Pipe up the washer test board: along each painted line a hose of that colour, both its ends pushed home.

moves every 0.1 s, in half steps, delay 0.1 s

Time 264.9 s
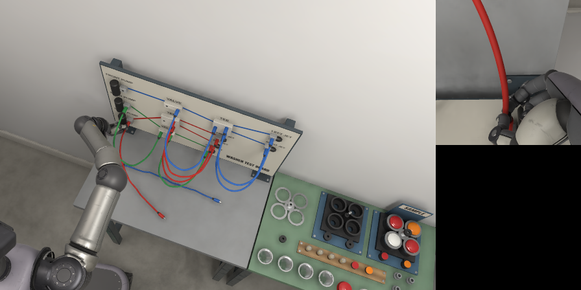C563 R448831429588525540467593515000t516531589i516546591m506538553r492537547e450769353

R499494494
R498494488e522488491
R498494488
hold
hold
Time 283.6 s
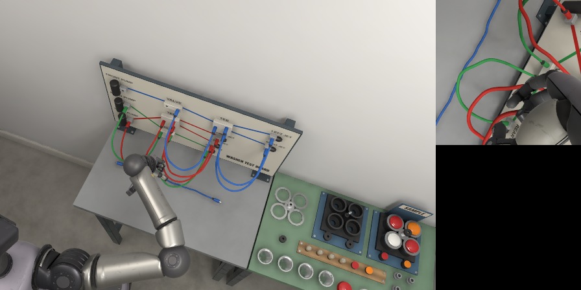C563 R491806366567573484471545585013t514521590i514557592m505537562r492534555e500770287

R612602409543570512500
R621608431543570508500
R630610467542568504500
R633610503539562498500
R627604545533552495500
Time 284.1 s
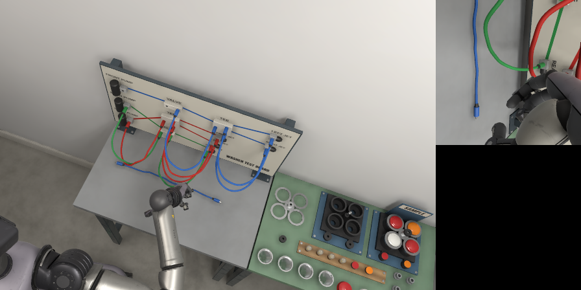C563 R514827354553582478512518598013t514521590i514557592m505537562r492534555e496786267

R617596572529544492500
R597586583523532493500
R575574578519522495500
R548558558514512498500
R527542538510506499500
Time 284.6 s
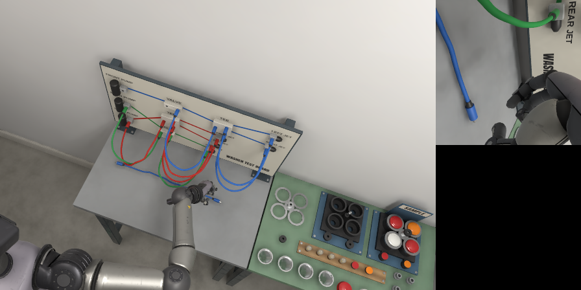C563 R533844367550584479535502594013t514521590i514557592m505537562r492534555e500776285

R511524520
hold
hold
hold
hold
hold
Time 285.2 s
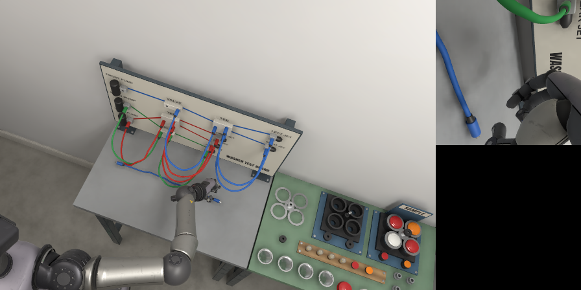C563 R534847369550585481535500594013t514521590i514557592m505537562r492534555e500774290

hold
R500498502
hold
hold
R500498502
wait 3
R499516494500502500500t500504500i500496500
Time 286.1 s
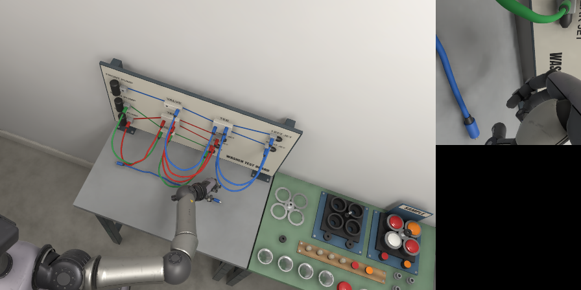C563 R535847370550585481535500593013t514521590i514557592m505537562r492534555e500774290

R499534490500504498500t500502500i500497499
R502552486t500503500i500497500
R504560486500504498500t500502499i500497499
R503552490t500506498i501494498m500500497r500500498
R501540494t500499500i500499500m500499500r500499500
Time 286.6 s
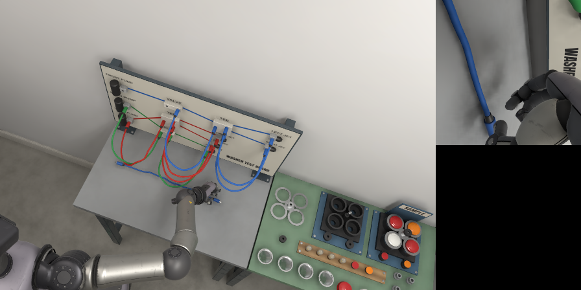C563 R535856368550584480538500593007t514526589i515553591m505537562r492534555e499774294

Rt501503499i501496498m500500499r500500499
R498510498t500498501i499503501m500500502r500500501
Rt500499501
Rt500501502i500498502
Rt500503501
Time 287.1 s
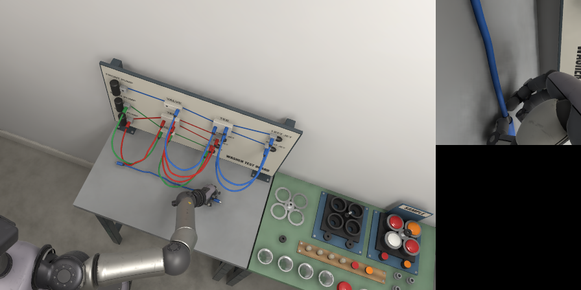C563 R535859367550584480538499593005t514526590i515552591m505536562r492534555e499774296

hold
Rt500504500i500495500
Rt500503500
Rt500503500i500495500
Rt500500499i500499499
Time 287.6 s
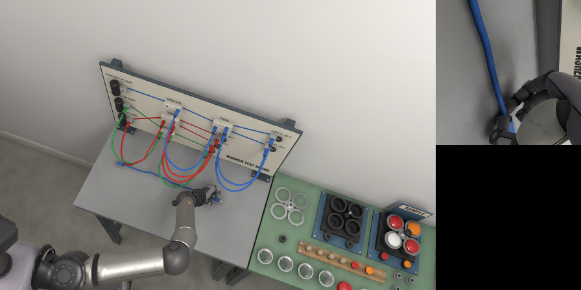C563 R535859368550584480538499593000t514530591i515548592m505536562r492534555e499774296

Rt501504497i501494497m500500498r500500499
Rt501509495i502491495m500500497r500500497
Rt501510495i502490495
Ri502490495m500500497
Rm500500497r500500498
Rr500500498
